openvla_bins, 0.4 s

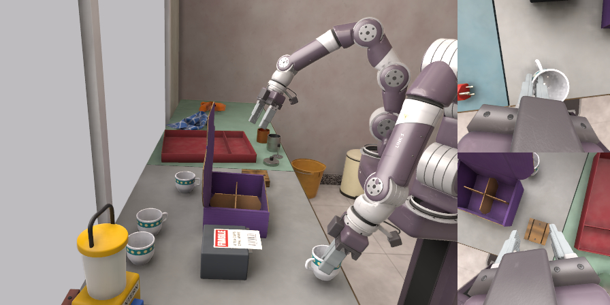R 106 -109 1233, -46 88 11, -46 -35 82, 60. L 222 255 777, -42 81 41, 25 -33 91, 9. Base. Camera 566, 6 -93 -36

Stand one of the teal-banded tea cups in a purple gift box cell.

128 128 128 128 128 128 162 111 69 116 124 115 139 0 128 128 128
